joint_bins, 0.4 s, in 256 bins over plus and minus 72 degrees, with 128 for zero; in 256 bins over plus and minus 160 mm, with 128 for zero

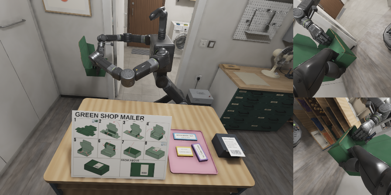R joints 83 37 -76 79 107 -67 -68, 557 -120 924, 22 4 -97, -16 99 0, 3, tips 15 49 124, 21 68 124, 4 66 125, -12 64 120, -27 66 109. L joints 76 38 -66 84 99 -70 -61, 545 118 924, 22 -2 -97, 11 99 0, 3, tips 15 -40 123, 20 -59 124, 4 -58 123, -12 -56 121, -27 -59 109. Torso joints 263. Base. Camera 299 1256 1564, -14 -78 -61, -99 9 10

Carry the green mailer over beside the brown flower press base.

128 128 128 128 128 128 128 0 128 128 128 128 128 128 128 128 128 128 128 128 128 128 128 128 128 128 128 128 128 128 1 128 128 129 128 128 128 128 129 127 128 128 128 128 128 128 128 35 154 124
